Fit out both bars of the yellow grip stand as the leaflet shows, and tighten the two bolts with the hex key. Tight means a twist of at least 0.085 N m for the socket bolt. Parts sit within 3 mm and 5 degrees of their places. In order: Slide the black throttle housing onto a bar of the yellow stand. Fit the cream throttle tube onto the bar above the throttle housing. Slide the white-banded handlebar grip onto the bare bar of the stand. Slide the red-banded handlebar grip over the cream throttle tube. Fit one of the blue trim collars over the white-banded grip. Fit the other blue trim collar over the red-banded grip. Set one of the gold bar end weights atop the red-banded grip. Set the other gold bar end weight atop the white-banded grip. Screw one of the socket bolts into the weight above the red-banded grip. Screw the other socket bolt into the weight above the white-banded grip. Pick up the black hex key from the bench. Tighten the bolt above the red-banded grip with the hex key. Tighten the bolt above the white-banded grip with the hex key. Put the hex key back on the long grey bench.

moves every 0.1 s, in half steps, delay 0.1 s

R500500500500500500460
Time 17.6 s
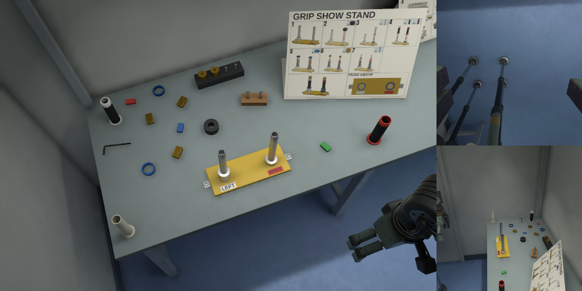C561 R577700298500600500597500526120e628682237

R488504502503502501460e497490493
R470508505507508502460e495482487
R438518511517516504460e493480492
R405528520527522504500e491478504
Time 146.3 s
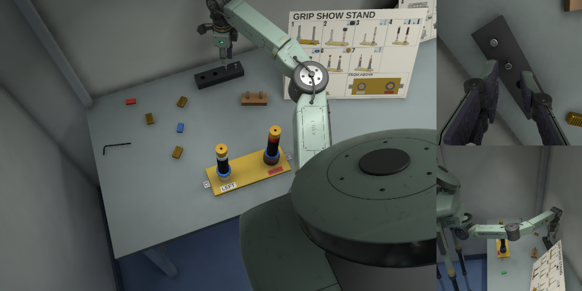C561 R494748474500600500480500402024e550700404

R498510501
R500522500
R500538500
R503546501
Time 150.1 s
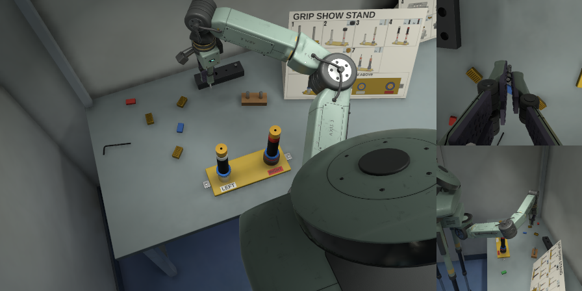C561 R482721429500600501545501411004e563687399

R468448384496452501500
R468448384497450499500
R468450386497452499500
R468450384498452501500
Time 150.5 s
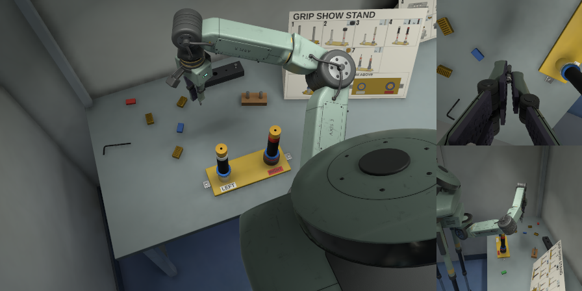C561 R475710405500600501573500431004e560682398

R468450386498452501500
R468450386497452499500
R470452389497454499500
R473456399498458501500
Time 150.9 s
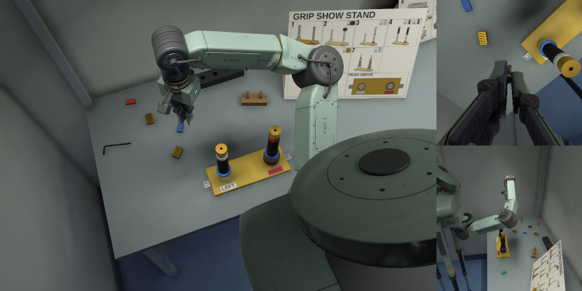C561 R469700382500600500591500459004e551676397

R478466423498466501500
R485478450500478500500
R493490477
hold
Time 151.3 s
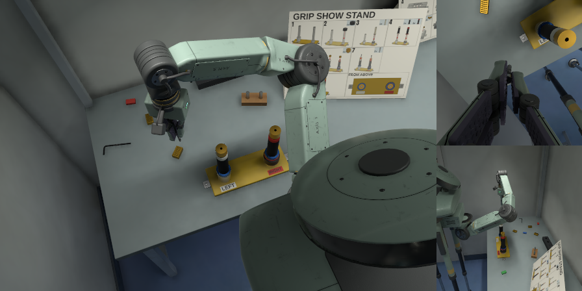C561 R465693367500600501598500479004e542671395

R500500500
hold
hold
hold
B500499500
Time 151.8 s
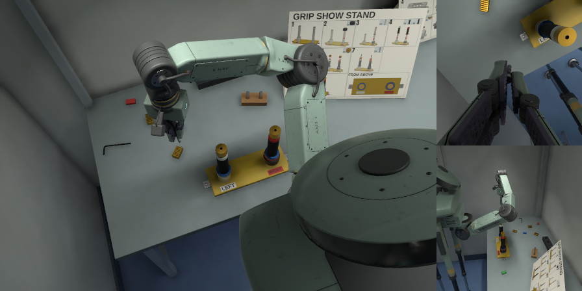C561 R465693367500600500598500479004e541671395

B500495500
B500488500
B500482501
B500476501
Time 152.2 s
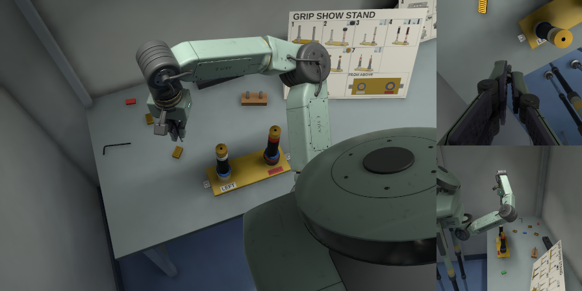C561 R467693368500600500598500479004e543671395

B501471501
B501466500
B501462501
B500460501
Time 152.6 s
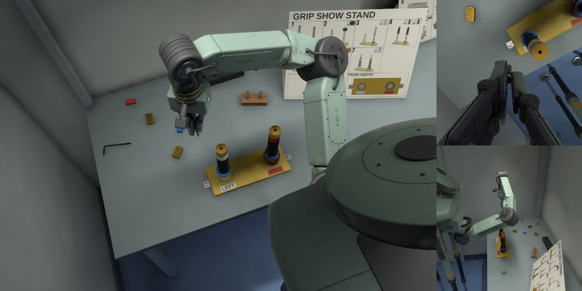C561 R479693372500600500598500479004e553671399

B500457501
B500456501
B501456501
B501457501
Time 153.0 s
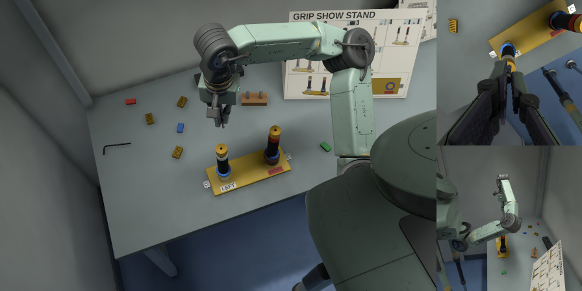C561 R495693377500600500598500480004e569671405

B501459501
B501461501
B500464501
B500468501
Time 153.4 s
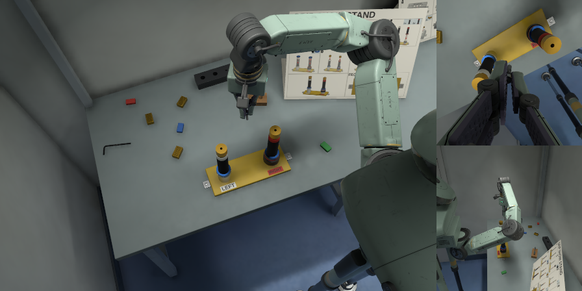C561 R511693383500600500598500480004e585671410

B500473501
B501479500
B500485500
B500491500
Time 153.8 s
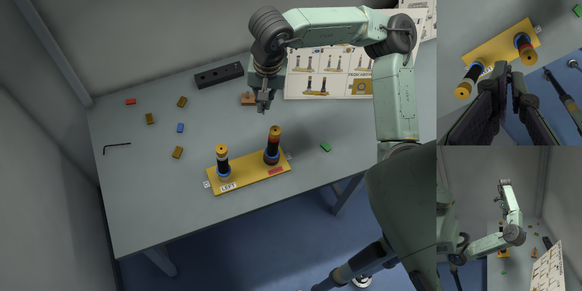C561 R521693386500600500598500480004e596671414

hold
hold
hold
hold
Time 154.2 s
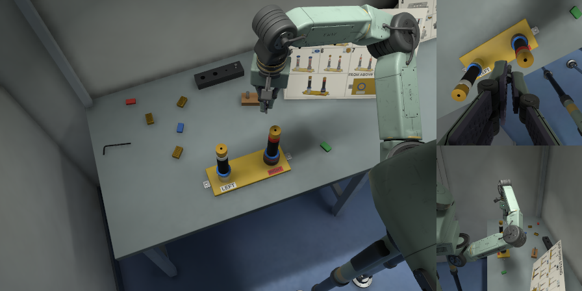C561 R522693386500600500598500480004e598671415

hold
R503520501
R503538501
R503550503
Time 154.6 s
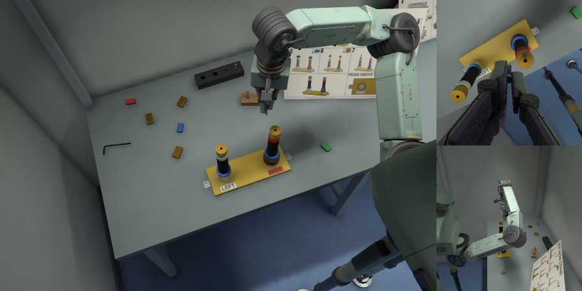C561 R522696386500600500598500480004e598672415

R503546503
R503530501
hold
hold
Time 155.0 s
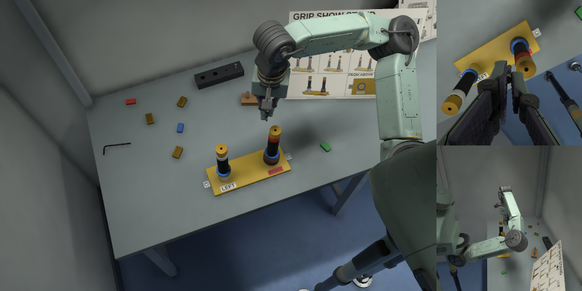C561 R523703387500600500598500480004e600676418

hold
R509502495
R520506486
R530512478
R531516475
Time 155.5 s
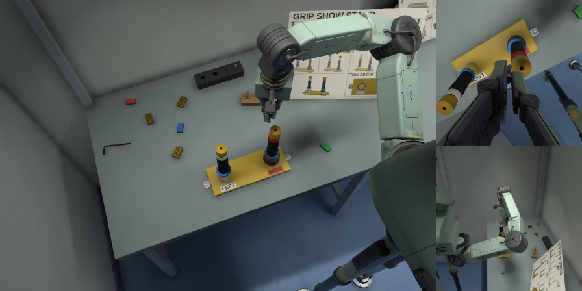C561 R525704385500600501598500480004e602676418

R521516483
R509514495
R502508499
hold
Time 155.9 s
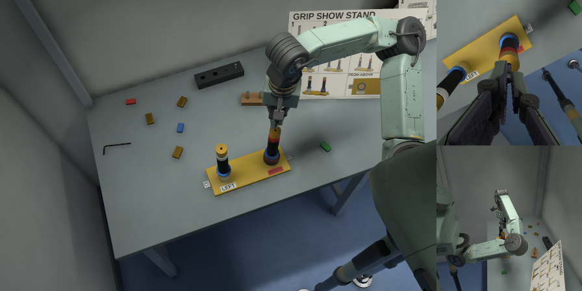C561 R529707382500600500598500480004e605678418

hold
R500500500500498500500
R500504500500488500500
R500510500498474501500
R500510500500468500500
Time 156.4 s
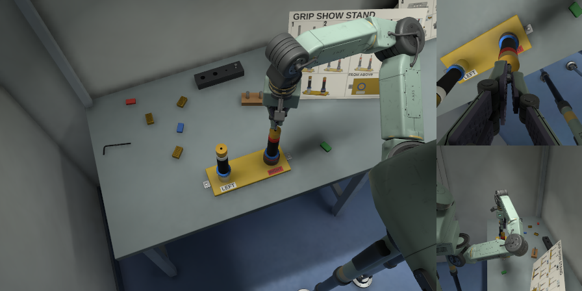C561 R529708382500600500599500486004e605679419

R500506500500466500500
R499502498500468500500
R501502497500468500500
R502502499500466500500
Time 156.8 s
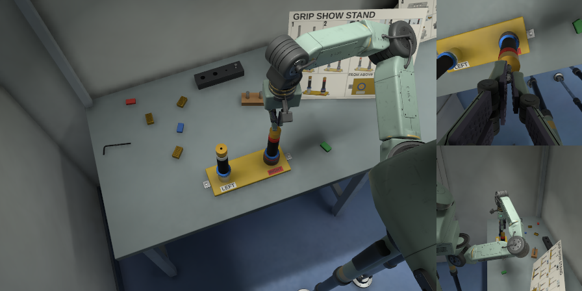C561 R529709382500600500600500509004e603684421

R503504501500466500500
R501504502500466500500
R499504503500466500500
R498502501500468500500
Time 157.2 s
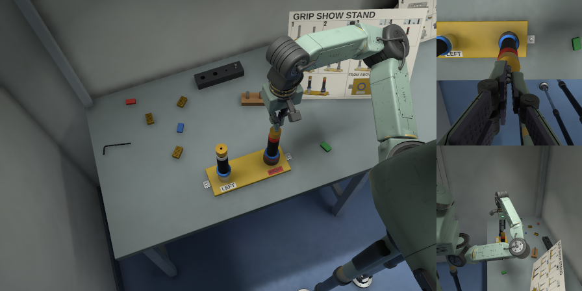C561 R529710382500600500594501533004e600688422

R498502501500468500500
R500502500500466500500
R500504500500468500500
R499502498500480500500
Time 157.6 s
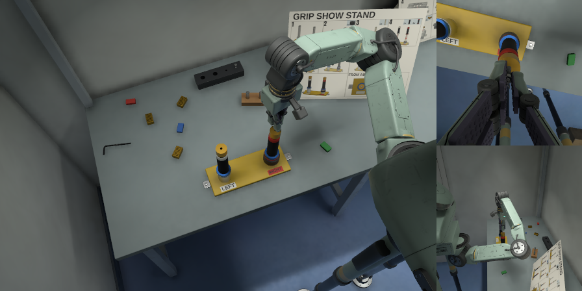C561 R529710382500600499584501555004e597692423

hold
R500500500
hold
Re514484497
R500504500
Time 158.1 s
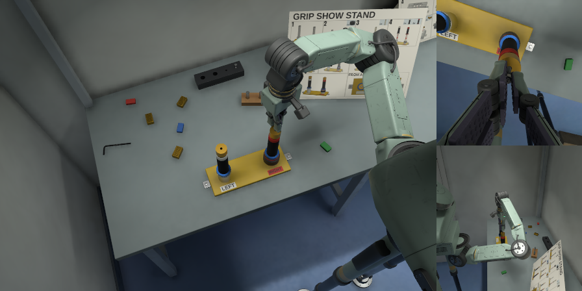C561 R529710382500600499580501559004e596694424

R502510499e517484495
R500518500e518490497
R500524500e520488496
R500522500e518490497
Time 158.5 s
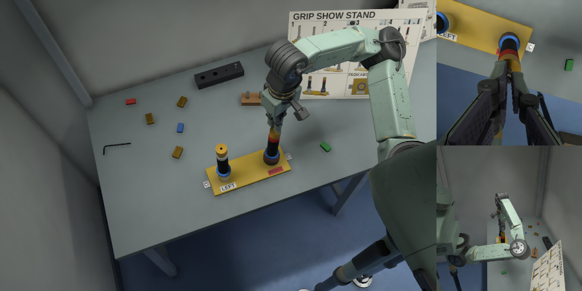C561 R529713382500600500581500559004e600690423

R500514500e516488496
R500506500
hold
hold
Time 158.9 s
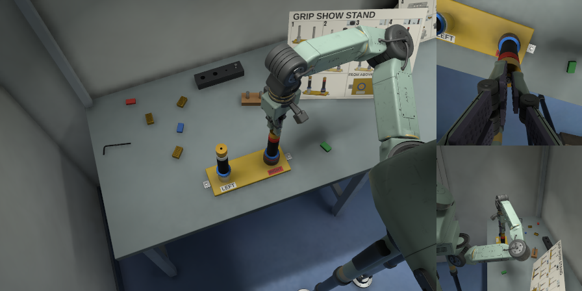C561 R529716382500600499581501559004e603689422

hold
R499500498500506500500
R499500498500540500500
R499502498500576500500
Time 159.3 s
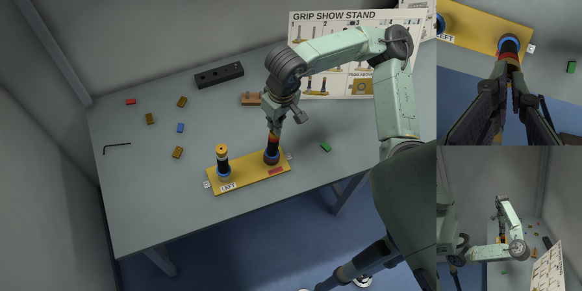C561 R529716382500600499581500558004e603688422

R499504498500598500500
R499504498500600500500
R499504498499602498500
R499504498499602498500
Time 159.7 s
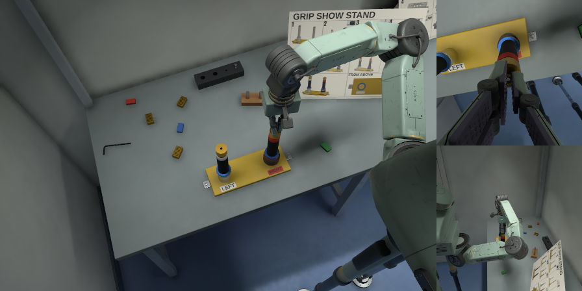C561 R529716382500600500600501502004e609679418

R499502498499602498500
R499502498500600500500
R500502500500600500500
R500502500500600500500
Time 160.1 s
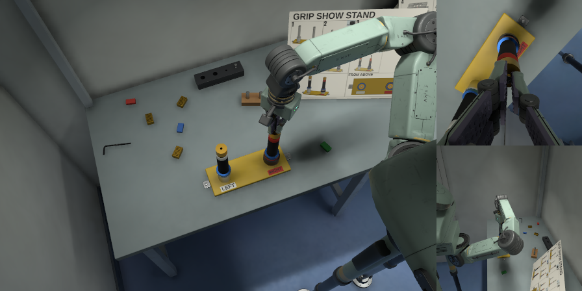C561 R529716382500600500577500436004e614668412

R500502500499600498500
R500502500499602498500
R500504500499598498500
R500502500500598500500
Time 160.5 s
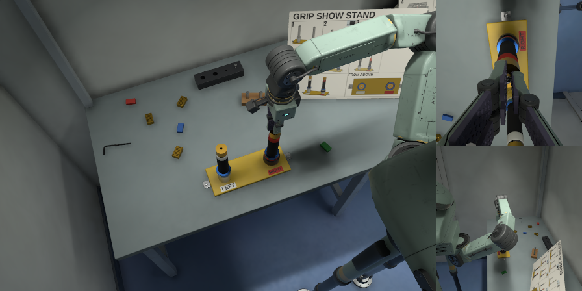C561 R529716382500600500514500401004e616660406

R500502500499600498500
R501502502499602498500
R501502502499602498500
R501502502499598498500
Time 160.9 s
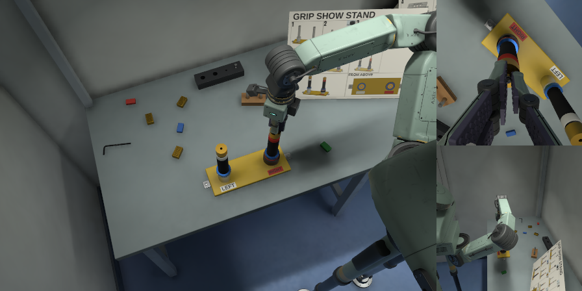C561 R528716382500600500446499416004e616660406

R503502501499600498500
R503502501499600498500
R503500501499600498500
R503502501499600498500
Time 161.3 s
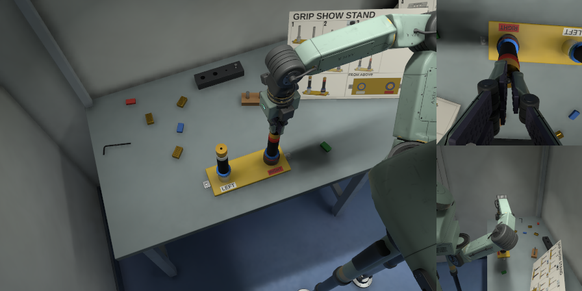C561 R528716382499600500404499471004e616660406

R503502501499600498500
R502502499499600498500
R502502499499598498500
R502502499499572498500
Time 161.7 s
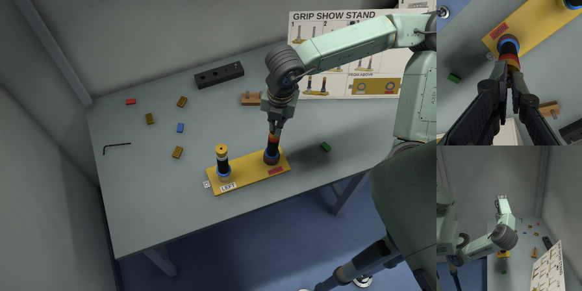C561 R528716382499600500409499541004e616660406

hold
hold
R502502499500500500500
hold
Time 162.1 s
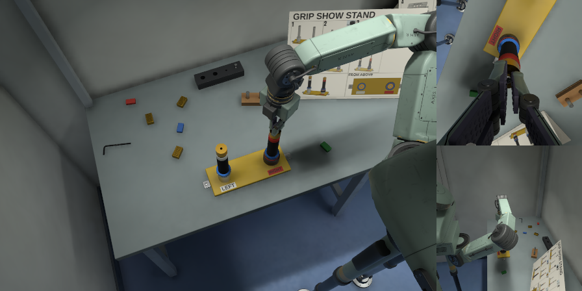C561 R528716382500600500426500568004e616660406

R500500500500500500500
hold
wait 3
R500500500500500500510
R500500500500500500509
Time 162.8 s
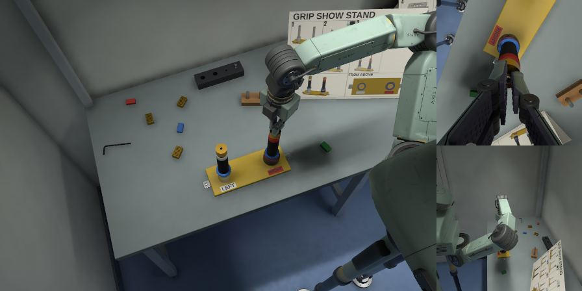C561 R528716382500600500427500568004e616660406

hold
hold
R500500500500476500500e490528523
R501502497500434500500e474572553
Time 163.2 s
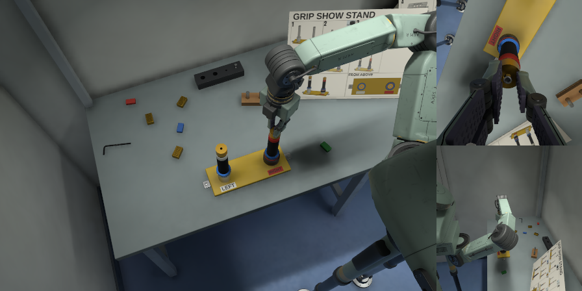C561 R528716382500600500427500568016e616660406

R499504498500402500500
R500504500500392500500e466576545
R500500500500390500500e471556531
R499500498500388500500
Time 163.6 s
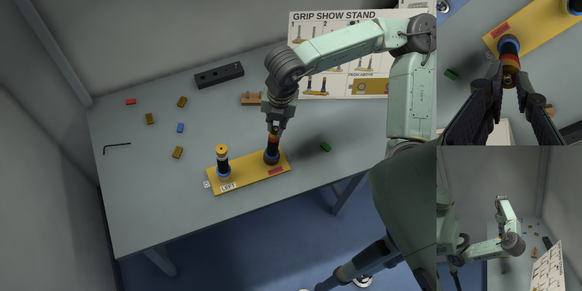C561 R528717382500600500401500515015e610675416

R499502498502386499500e474542521
R500502500502388499500e488518509
R502502499500388500500e500502500
R502500499500386500500e502500499
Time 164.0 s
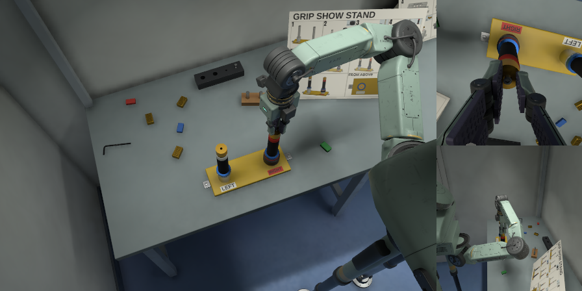C561 R528717382500600500420500440015e606683420

R502500499500384500500e502498499
R500500500500384500500e499504503
R502500499500388500500e497508503
R500500500500388500500e503502501
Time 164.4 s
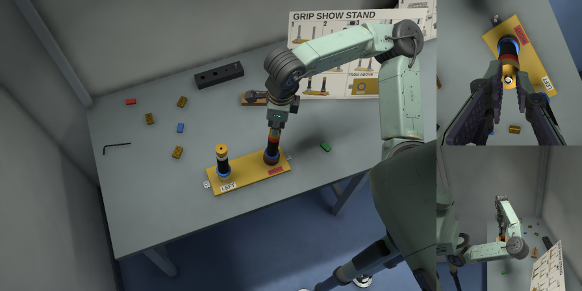C561 R529717382500600500488500401015e606683420

R500500500500386500500e506494498
R500500500500386500500e504496499
R501500502500386500500e503502501
R501502502500386500500e504500500
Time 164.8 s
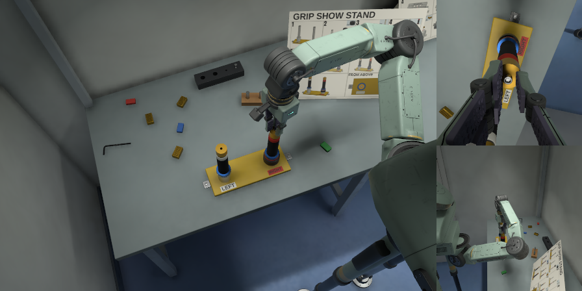C561 R529717382500600500563500422015e606683420

R500500500498386501500e506494498
R500500500500386500500e497506503
R501500502500386500500e497508503
R500500500500386500500e503500501
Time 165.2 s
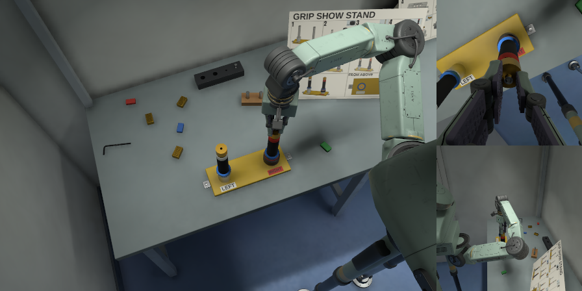C561 R529717382500600500600500492015e606683420

R500500500500386500500e504496499
R500500500501386502500e500500500
R499502503500386500500e500500500
R498500501500388500500e504494499
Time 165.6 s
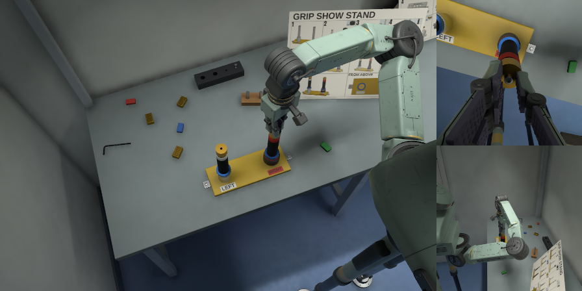C561 R529717382500600500575500567015e606683420

R500500500500392500492e496504501
R500498500500398500500e487524510
Re497508503
R498500501500522500500
